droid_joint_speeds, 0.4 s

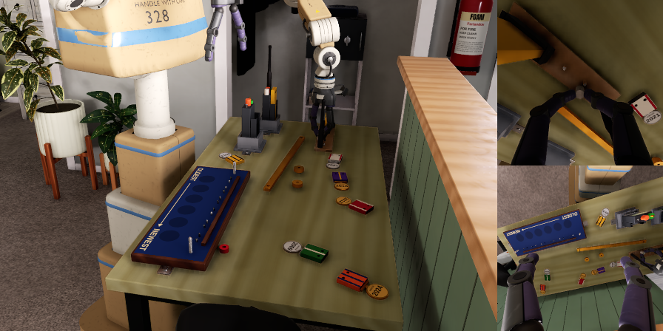R joints 131 10 -105 103 -73 37 94, 341 -108 333, 0 0 -100, 0 100 0, 126, tips 0 -74 146, 0 74 147. L joints 88 17 -126 68 -55 11 -64, 454 246 33, 0 0 -100, 87 -50 0, 10, tips 0 13 146, 0 -13 146. Torso joints 619. Base. Camera 920 -1023 533, -45 79 -42, 87 50 1

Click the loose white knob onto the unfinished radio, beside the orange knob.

[0.00, 0.00, 0.00, 0.00, 0.00, 0.00, 0.00, 0.00, 0.000, 0.000, 0.000, 0.000, 0.000, 0.000, 0.34, 0.16, 0.21, 0.46, -0.33, 0.00, 0.37, 1.00, 0.000, 0.000, 0.000, 0.000, 0.000, 0.000, 0.000, 0.000, 0.000, 0.000]
